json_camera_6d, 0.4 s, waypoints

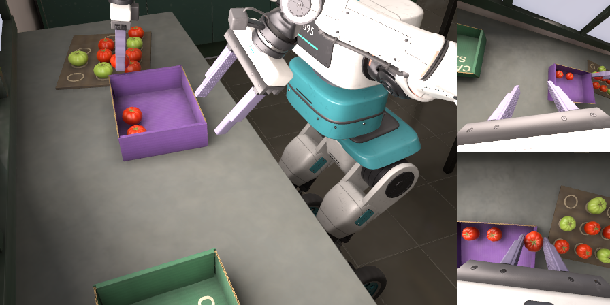R -294 -248 1185, -15 78 60, -20 -62 75, 49. L -29 -79 803, -55 57 62, -44 -82 36, 75. Base. Camera 673, 0 -77 -63
{"right": {"position": [-0.294, -0.248, 1.185], "rotation": [-0.967, 0.006, -0.253, -0.201, -0.624, 0.755], "gripper": 0.049}, "left": {"position": [-0.029, -0.079, 0.803], "rotation": [-0.708, 0.077, -0.701, -0.445, -0.821, 0.359], "gripper": 0.075}, "base": [0.000, 0.000, 0.000]}

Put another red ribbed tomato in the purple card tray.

{"right": {"position": [-0.279, -0.177, 1.175], "rotation": [-0.954, 0.057, -0.294, -0.266, -0.612, 0.744], "gripper": 0.047}, "left": {"position": [-0.029, -0.079, 0.803], "rotation": [-0.709, 0.078, -0.701, -0.444, -0.821, 0.358], "gripper": 0.075}, "base": [0.000, 0.000, 0.000]}
